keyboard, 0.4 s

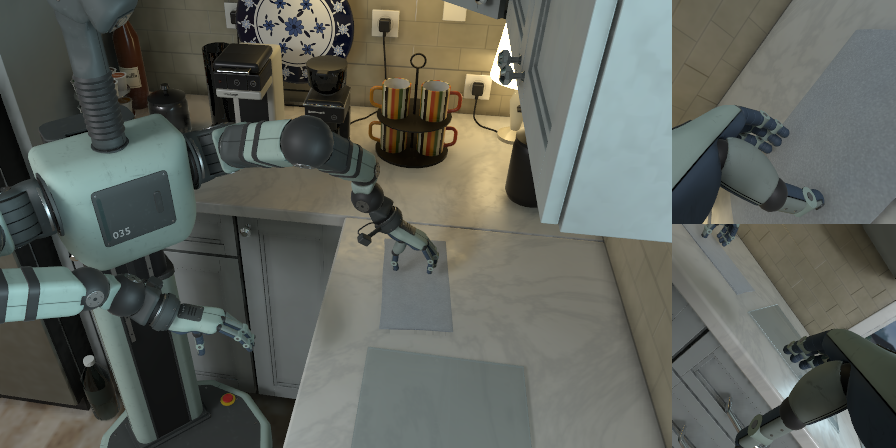R -202 819 744, 34 94 -1, 94 -34 -1, 81, tips 13 -10 103, 18 89 104, 3 90 105, -11 90 102. L 169 882 1028, 7 100 -3, -98 7 18, 62, tips 12 -2 104, 18 -76 105, 3 -76 105, -10 -77 102. Camera 1845, 0 59 80, 100 0 0

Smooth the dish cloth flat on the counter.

R> a1 w1 L> a11 f3 s15 i1 q3 j4 x1
